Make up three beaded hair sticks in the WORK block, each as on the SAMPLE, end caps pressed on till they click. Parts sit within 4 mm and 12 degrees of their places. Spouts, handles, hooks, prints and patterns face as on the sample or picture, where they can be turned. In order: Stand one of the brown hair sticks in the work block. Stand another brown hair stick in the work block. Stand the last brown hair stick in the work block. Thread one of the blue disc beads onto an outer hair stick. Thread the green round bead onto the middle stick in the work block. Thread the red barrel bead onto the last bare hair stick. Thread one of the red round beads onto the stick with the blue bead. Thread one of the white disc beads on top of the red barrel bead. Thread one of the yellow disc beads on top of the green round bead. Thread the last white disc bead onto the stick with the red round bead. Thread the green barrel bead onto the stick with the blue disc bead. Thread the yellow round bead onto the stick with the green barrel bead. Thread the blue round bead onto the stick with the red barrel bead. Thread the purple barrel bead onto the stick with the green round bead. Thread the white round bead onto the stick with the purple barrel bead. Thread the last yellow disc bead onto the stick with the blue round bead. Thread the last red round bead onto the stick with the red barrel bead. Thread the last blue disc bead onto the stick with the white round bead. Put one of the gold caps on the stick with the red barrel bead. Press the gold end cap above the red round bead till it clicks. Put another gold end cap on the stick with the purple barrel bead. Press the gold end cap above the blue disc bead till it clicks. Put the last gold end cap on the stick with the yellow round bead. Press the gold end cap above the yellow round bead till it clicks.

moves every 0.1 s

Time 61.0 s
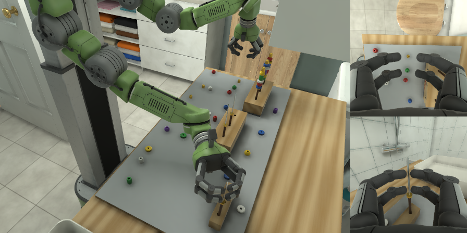C540 R526628333522505403402500478005t518490630i518511630m482511631r482489630e446596420 L569626502514596526589500454026t518521631i518479631m482479631r482521631e491591510

Rt500503500i500495500m500495500r500505500
Rt500503500i500495500m500495500r500505500
Rt500499500i500499499m500499499r500501499
Rt500501498i500496497m500496497r500504497
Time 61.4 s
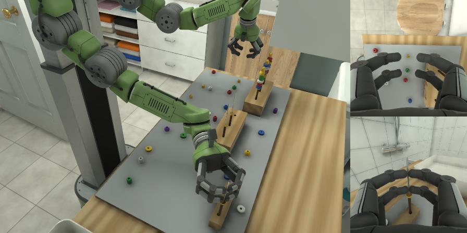C540 R526628333522505403402500478001t518490631i518507631m482508631r482492631e446596420 L569626502514596526589500454026t518521631i518479631m482479631r482521631e491591510

Rt500503497i500494495m500493495r500507495
Rt500505497i500493496m500492495
Rt500504498i500494497
hold
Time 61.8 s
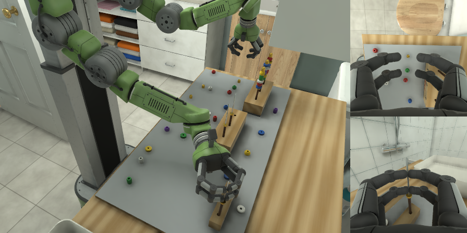C540 R526628333522505403402500478000t518491629i518506629m482507630r482493630e446596420 L569626502514596526589500454026t518521631i518479631m482479631r482521631e491591510

Rr500507496
hold
R499498500
R499490500
R499481500
R499474500
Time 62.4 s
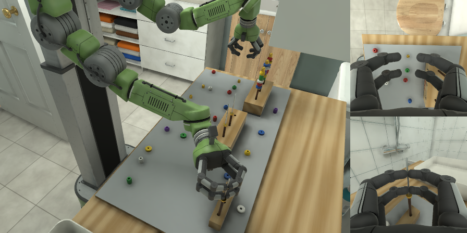C540 R526624333522505403402500478000t518491630i518506630m482507630r482493630e445595421 L569626502514596526589500454026t518521631i518479631m482479631r482521631e491591510

R498468502500499500500
R496464511499498500500
R494462523499497500500
R491468536499497500500
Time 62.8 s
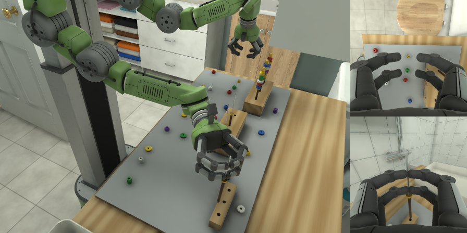C540 R525612336524505403403500476000t518491630i518506630m482507630r482493630e438592424 L569626502514596526589500454026t518521631i518479631m482479631r482521631e491591510

R489475544499497499500
R488482548499497499500
R488485549499497500500
R488487550498497500500
